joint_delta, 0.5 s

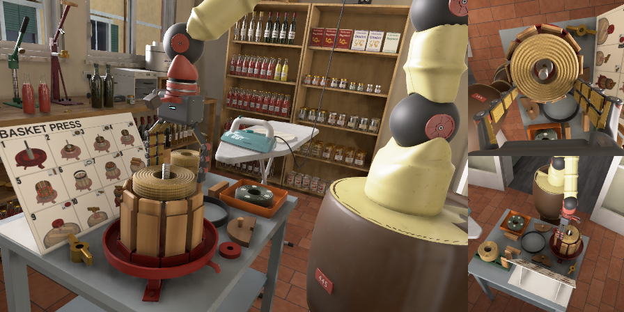R joints 22 5 35 95 0 45 119, 516 -192 209, 0 0 -100, 63 -78 0, 123. Torso joints 255. Base. Camera 644 466 460, -36 -89 -29, -93 34 11

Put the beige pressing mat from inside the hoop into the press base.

R501512512500501474498491 B500500500
